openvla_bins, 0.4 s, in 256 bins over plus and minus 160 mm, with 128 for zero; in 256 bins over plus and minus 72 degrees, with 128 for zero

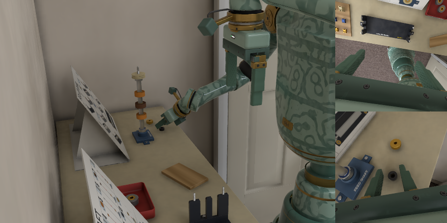R -24 50 1597, -57 45 69, 62 -32 72, 36. L 150 -45 770, 3 93 38, -24 -36 90, 110. Base. Camera 671, -4 -93 -37

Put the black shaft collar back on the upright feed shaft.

128 133 130 128 128 128 84 128 128 128 128 128 128 255 128 128 128
